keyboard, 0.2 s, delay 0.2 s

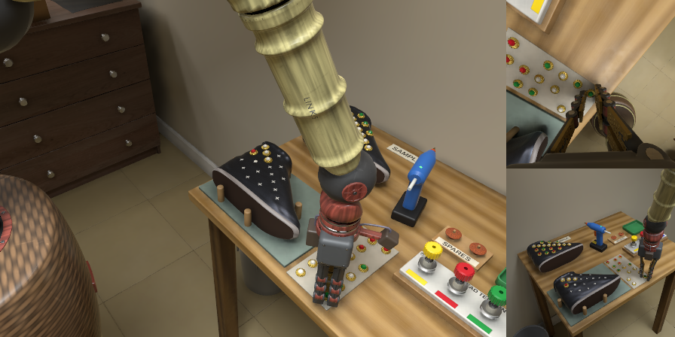R 136 670 475, 0 100 0, -24 0 -97, 19. Camera 694, 0 63 78, 100 0 0

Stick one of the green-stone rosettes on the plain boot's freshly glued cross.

> a9 r35 w19 e2 x4
